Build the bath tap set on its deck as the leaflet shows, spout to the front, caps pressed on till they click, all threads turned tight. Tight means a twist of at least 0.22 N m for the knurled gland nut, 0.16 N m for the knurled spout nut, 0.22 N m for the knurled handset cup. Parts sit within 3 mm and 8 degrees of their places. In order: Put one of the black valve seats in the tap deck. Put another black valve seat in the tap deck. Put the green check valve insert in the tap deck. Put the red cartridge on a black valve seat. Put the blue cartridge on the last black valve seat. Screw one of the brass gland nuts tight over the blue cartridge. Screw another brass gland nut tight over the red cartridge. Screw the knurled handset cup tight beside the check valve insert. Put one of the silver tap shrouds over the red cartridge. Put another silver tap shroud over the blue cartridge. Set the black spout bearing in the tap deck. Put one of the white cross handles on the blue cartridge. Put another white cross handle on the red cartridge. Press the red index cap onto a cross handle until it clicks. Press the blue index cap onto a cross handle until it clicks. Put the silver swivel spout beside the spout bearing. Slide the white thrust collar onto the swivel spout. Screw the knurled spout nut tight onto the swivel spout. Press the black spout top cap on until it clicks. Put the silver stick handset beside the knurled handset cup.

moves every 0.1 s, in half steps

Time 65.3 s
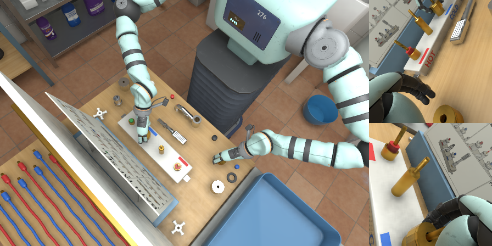C567 R478706320501600501485501401031t512516604i521560605m505560605e461639411 L558711299500600500595500531057t512495604i520426606m506426605e636625286

hold
hold
Rt501511498i499494499m500495499
R499500504499500499500t500501500i500500501m500499500
R499500510492500500500t500499500i500501500m500501500
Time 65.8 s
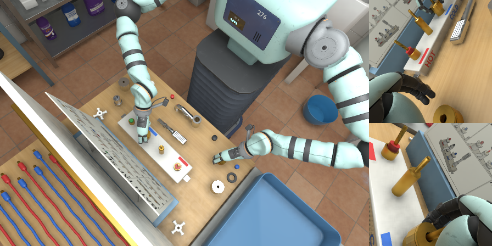C567 R478706320501600500484500401032t512515604i521561606m505560605e461640411 L558711299500600500595500531057t512495604i520426606m506426605e636625286

R503502517483500503500t500499500i500501500m500502500
R504500524475500506500t500498500i500501499m500502500
R500498528472500506500t500497500i500501500m500501500e502538552
R486498528480500503500t500492500i499505499m500505499e499518538
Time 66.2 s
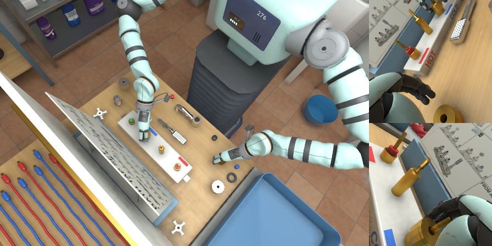C567 R479707322498599484485484403043t512514604i522569606m505569606e461646421 L557711298500600500595500531057t512495604i520426606m506426605e636625286

R470496527i498503499m501504498e493496524
R472496534i496499499m501504498e490492524
R483498542m501503500e490496530
R503498542i498492500m500500501e496502530
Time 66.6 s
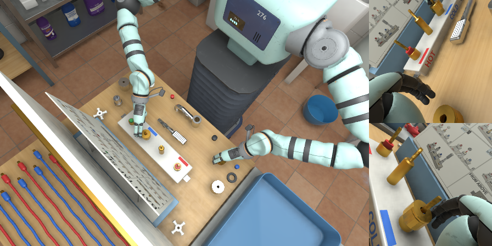C567 R473707328497598481485480403056t512507604i518578604m505573605e458645428 L557711299500600500595500531057t512495604i520426606m506426605e636625286

R521496538i500491501e502508524
R537496525i500491501m500499500e507516510
R547498510i502494501e511520494
R547500496e513520482
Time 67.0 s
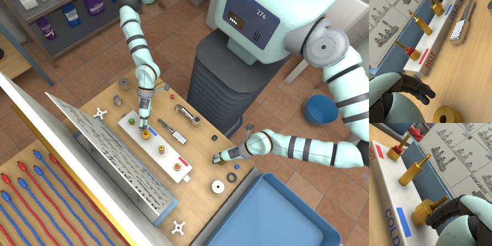C567 R479706334497598480484480403049t512507604i517567605m505570605e459648433 L557711299500600500595500531057t512495604i520426606m506426605e636625286

R545500486i502501500e514520472
R535502473i502503500m502507501e515516459
R518502462i502504500m502511502e514508452
R496504459m501514502e510496453
